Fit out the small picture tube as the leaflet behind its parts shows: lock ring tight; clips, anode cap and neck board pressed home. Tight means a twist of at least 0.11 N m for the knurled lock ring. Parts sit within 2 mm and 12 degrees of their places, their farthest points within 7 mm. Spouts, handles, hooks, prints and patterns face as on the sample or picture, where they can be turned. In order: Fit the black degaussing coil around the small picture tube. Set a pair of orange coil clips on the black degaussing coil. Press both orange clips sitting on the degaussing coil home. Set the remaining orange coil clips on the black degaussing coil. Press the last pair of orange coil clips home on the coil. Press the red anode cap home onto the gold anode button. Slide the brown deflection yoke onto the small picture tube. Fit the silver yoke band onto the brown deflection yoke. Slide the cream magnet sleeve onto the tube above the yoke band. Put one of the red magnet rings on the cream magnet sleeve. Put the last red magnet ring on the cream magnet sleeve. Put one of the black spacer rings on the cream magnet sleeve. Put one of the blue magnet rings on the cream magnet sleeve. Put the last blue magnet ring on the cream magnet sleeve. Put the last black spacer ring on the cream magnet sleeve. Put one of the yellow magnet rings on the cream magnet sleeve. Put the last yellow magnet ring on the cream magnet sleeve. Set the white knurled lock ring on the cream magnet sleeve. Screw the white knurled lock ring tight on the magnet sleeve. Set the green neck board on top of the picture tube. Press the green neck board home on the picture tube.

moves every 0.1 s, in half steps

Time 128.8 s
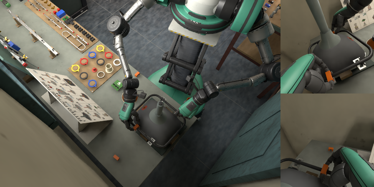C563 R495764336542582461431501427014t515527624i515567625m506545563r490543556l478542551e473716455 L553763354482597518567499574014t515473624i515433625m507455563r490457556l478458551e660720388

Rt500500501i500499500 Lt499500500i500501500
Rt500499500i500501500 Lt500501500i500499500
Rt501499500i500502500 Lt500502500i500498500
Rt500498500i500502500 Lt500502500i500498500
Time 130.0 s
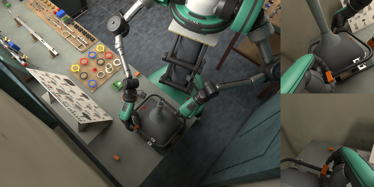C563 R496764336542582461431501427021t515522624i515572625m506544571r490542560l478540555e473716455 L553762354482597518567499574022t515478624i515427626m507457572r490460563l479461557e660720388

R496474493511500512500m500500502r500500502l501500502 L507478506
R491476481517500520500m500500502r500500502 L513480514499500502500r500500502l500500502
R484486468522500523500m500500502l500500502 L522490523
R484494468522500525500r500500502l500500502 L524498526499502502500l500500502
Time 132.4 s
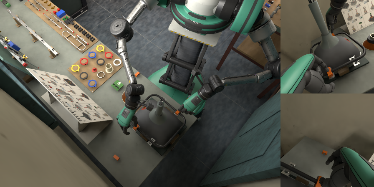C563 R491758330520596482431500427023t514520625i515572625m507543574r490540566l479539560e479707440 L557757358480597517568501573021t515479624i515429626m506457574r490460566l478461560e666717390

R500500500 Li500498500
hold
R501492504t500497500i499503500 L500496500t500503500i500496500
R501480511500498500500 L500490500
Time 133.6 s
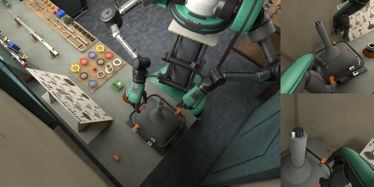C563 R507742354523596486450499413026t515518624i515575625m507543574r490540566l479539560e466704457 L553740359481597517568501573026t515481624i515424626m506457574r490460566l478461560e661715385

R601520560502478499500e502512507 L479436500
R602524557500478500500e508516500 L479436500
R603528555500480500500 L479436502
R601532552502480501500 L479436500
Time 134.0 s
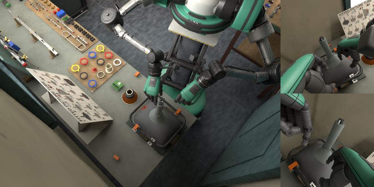C563 R528746366525596490463499407026t515518624i515575625m507543574r490540566l479539560e467707458 L549727359480597517568501573026t515481624i515424626m506457574r490460566l478461560e654712379

R602532550502480499500 L479436500
R603532548501480498500 L479436500
R603532548500480500500e529528477 L481436501
R601532548500480500500e532526474 L481436501
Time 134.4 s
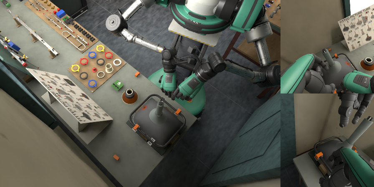C563 R549753376526596494477500403026t515518624i515575625m507543574r490540566l479539560e472713454 L545714359480597517568501573026t515481624i515424626m506457574r490460566l478461560e646708374

R601534548500480500500e539530474 L481438501
R601536548500482500500e545536473 L479440500
R601536546500482500500e551536473 L481444501
R601538546500482500500e555534474 L483450501
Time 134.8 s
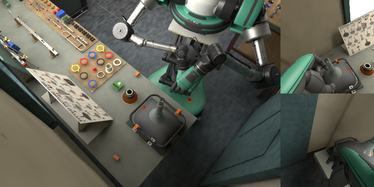C563 R570760386526596497490500401026t515518624i515575625m507543574r490540566l479539560e481720448 L541701359480596518568500573026t515481624i515424626m506457574r490460566l478461560e638703370

R594538542500482500500e555530476 L487456501
R584534539500484500500 L489464501
R566526530500488500500 L492474500
R546518520500492500500 L494482500
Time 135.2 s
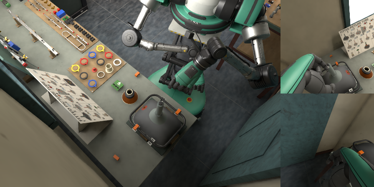C563 R587767394526597500501500400026t515518624i515575625m507543574r490540566l479539560e492726444 L538694359480596518568500573026t515481624i515424626m506457574r490460566l478461560e632699368

R526510512500496500500 L498488501
hold
hold
R500500500
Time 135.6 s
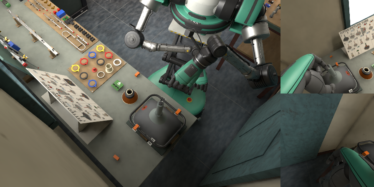C563 R591768395526597500503500400026t515518624i515575625m507543574r490540566l479539560e495727444 L538692360480596518568501573026t515481624i515424626m506457574r490460566l478461560e632698368

hold
R500500500 B500500498
L500500500 B501498492
L498500499501502498500 B501496482
B502494471
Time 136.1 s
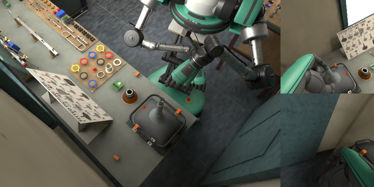C563 R587769395526597500500500400026t515518624i515575625m507543574r490540566l479539560e493727446 L534692361481596519571500571026t515481624i515424626m506457574r490460566l478461560e628698367

B502492461
B503490453
B503488445
B504487437
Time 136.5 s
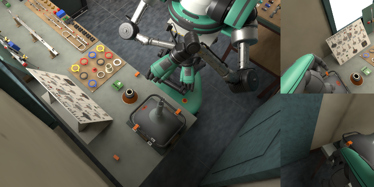C563 R574768396526597497488500401026t515518624i515575625m507543574r490540566l479539560e487727458 L517692368484597521579500562026t515481624i515424626m506457574r490460566l478461560e610698363

B504485430
L499500502 B504484425
B504483421
B504483417
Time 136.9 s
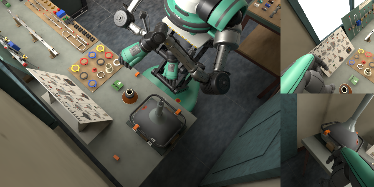C563 R549768402524597490464500407026t515518624i515575625m507543574r490540566l479539560e479727480 L486692389490597524591500541026t515481624i515424626m506457574r490460566l478461560e580698360

B504482415
B504482414
B504482415
B504483416
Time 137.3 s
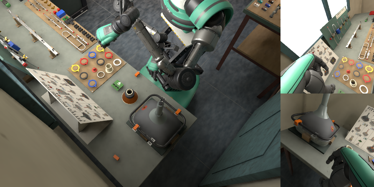C563 R525768414521597485443500418026t515518624i515575625m507543574r490540566l479539560e477727507 L462693416496597526598500517026t515481624i515424626m506457574r490460566l478461560e546698366

B505483419
B505484423
B504485429
B503486435
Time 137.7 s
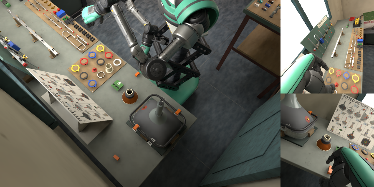C563 R508769429518596481426500432026t515518624i515575625m507543574r490540566l479539560e481727531 L446693445501597526600500496026t515481624i515424626m506457574r490460566l478461560e517698378

B503488442
B503489450
B503491458
B502493468
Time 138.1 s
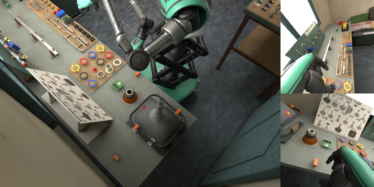C563 R498768440515596478418500443026t515518624i515575625m507543574r490540566l479539560e486727546 L440692465505597525598500482026t515481624i515424626m506457574r490460566l478461560e499698390

B501496478
B501498488
hold
hold
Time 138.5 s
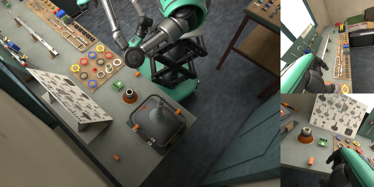C563 R497768443514597478416500446026t515518624i515575625m507543574r490540566l479539560e488727550 L439692469506597525598500479026t515481624i515424626m506457574r490460566l478461560e494698394

hold
hold
hold
R501500498 L500498485500494500500
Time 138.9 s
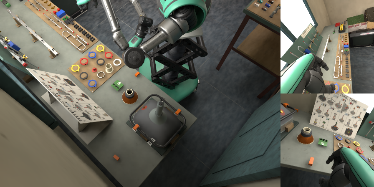C563 R497768443514597478416500446026t515518624i515575625m507543574r490540566l479539560e488727550 L439692469506597525598500479026t515481624i515424626m506457574r490460566l478461560e494698394

L497494466499486502500
R501502496500498500500 L494492442501476502500
R501502496 L491488424503470505500
R501502496500498500500 L489488409501464504500
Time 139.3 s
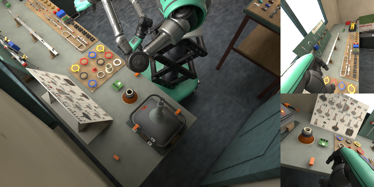C563 R497769442514597478417500445026t515518624i515575625m507543574r490540566l479539560e488727550 L437691456498596527600502497026t515481624i515424626m506457574r490460566l478461560e499698388

R499500496500498500500 L490486404501462504500
R500502494500498500500 L490488404501462502500
R500502494500498500500 L490488405501462504500
R502502494500496500500 L492490406501460504500
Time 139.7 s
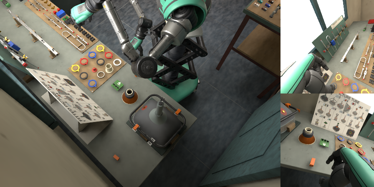C563 R497769441515597478417500444026t515518624i515575625m507543574r490540566l479539560e488727549 L434688436488596526597505525026t515481624i515424626m506457574r490460566l478461560e506697380

R502502494 L494496407501460504500
R500504492500496500500 L497502410501462504500
R501504490 L501508411501462504500
R501504490500496500500 L507516412501460504500e553492467
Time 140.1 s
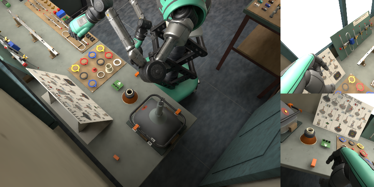C563 R497770439515597479419500442026t515518624i515575625m507543574r490540566l479539560e488727548 L433689420480595524588507547026t515481624i515424626m506457574r490460566l478461560e515696373

R501502490500496500500 L510522415501460504500
R500504492500496500500 L513528418501462504500
R501504490500496500500 L515534419501462504500
R501504488500496500500 L518542422501460504500
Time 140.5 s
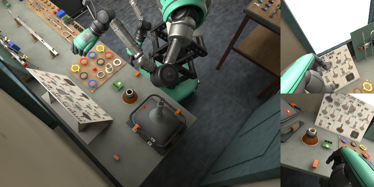C563 R497771437516597480421500439026t515518624i515575625m507543574r490540566l479539560e488727546 L436695400469594517569509572026t515481624i515424626m506457574r490460566l478461560e527695367

R499504487500494500500 L522548423501460504500
R499506487500494500500 L526552424501462502500
R499506487500494500500 L527556427503462503500
R502504486500494500500 L531562428503460505500
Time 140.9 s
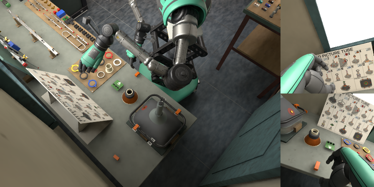C563 R497772434517597480423500436026t515518624i515575625m507543574r490540566l479539560e488727544 L441706384463592510546509588026t515481624i515424626m506457574r490460566l478461560e540690363

R499506487500494500500 L533566428501460504500
R501506488 L533566428501460504500
R501506488498496499500 L532566426501460502500
R501504488500494500500 L532566424501462502500
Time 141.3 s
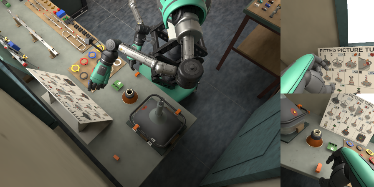C563 R497774432518596481426500433026t515518624i515575625m507543574r490540566l479539560e488727542 L447720369459591499519509598026t515481624i515424626m506457574r490460566l478461560e550681361

R499504489500494500500 L532568424501462504500
R499504489499496502500 L532566424501460504500
R501504490500496500500 L533566422501460504500
R501504490500496500500 L533566422501460502500
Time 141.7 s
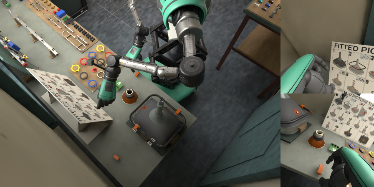C563 R497775429518597482428500430026t515518624i515575625m507543574r490540566l479539560e488727540 L453734352457590489492508599026t515481624i515424626m506457574r490460566l478461560e552677361

R498504491 L533568420501460502500
R500504492500496500500 L532566420501460504500
R502502492e494494492 L532566418501460504500
R500502492500496500500 L530566417501462504500
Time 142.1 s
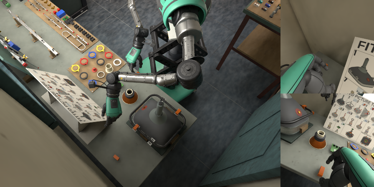C563 R497775428518597482430500429026t515518624i515575625m507543574r490540566l479539560e487726538 L460748335459589478464506593026t515481624i515424626m506457574r490460566l478461560e551682361

R500502494 L530568417501462504500
R501502496500498500500 L530566417501460504500e486546506
R501502496 L530564417501460504500e476554510
R501502496500498500500 L528562417501462504500
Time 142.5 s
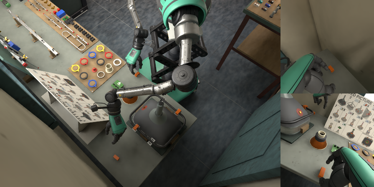C563 R497776427519597482431500428026t515518624i515575625m507543574r490540566l479539560e487726537 L465760319463588470442504581026t515481624i515424626m506457574r490460566l478461560e548692362

R501502496 L528564417501462504500
R501502496500498500500 L524558424501466504500
L520550437501470502500
R499500498 L515534454501478502500
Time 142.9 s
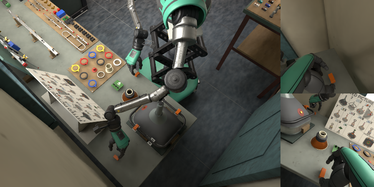C563 R497776426519597483432500427026t515518624i515575625m507543574r490540566l479539560e487726537 L471774302470588463423501563026t515481624i515424626m506457574r490460566l478461560e541704366

L510520472499486502500
L504508487
hold
L500498500
hold
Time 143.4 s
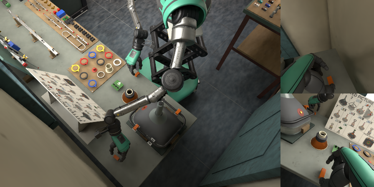C563 R497776426519597483432500427026t515518624i515575625m507543574r490540566l479539560e487726536 L472775299471587461420500560026t515481624i515424626m506457574r490460566l478461560e538707368

R500500500 L500500500
R500508500 L498506501500498500500
R502516501 L494514505
R501526502 L494522505
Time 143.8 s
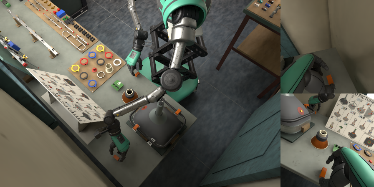C563 R497778426519597483432500427026t515518624i515575625m507543574r490540566l479539560e488726536 L472777299471587461420500559026t515481624i515424626m506457574r490460566l478461560e537708369

R499528502 L497524503
R499526502 L498522501
R502518501 L499516502
R502510501 L500508500
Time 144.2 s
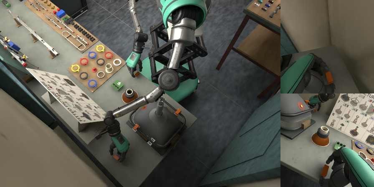C563 R497784426519597483432500427026t515518624i515575625m507543574r490540566l479539560e489728537 L471782300471587461420500559026t515481624i515424626m506457574r490460566l478461560e535711371

hold
R500500500 L500500500
hold
Rt500503500i500497500 Lt500496500i500505500
Rt500509500i500492500 Lt500490500i500510500
Rt500512500i500488500 Lt500487500i500514500
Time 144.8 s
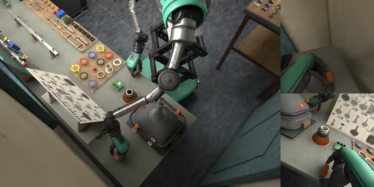C563 R497784426519597483432500427022t515521624i515572625m507543574r490540566l479539560e490728537 L471782300471587461420500559020t515478625i515429626m506457574r490460566l478461560e535711371

Rt500512500i500488500 Lt500489500i500507499
Rt501502499i501497499 Lt500499500i500504499
Rt501506498i502493498m500500498r500500498l500501498 Lt500495498i501508497m500500499r500500499l501500499
Rt501511496i502489496m500500497r500500497l501500497 Lt501491497i502513497m501500497r500500497l501500497
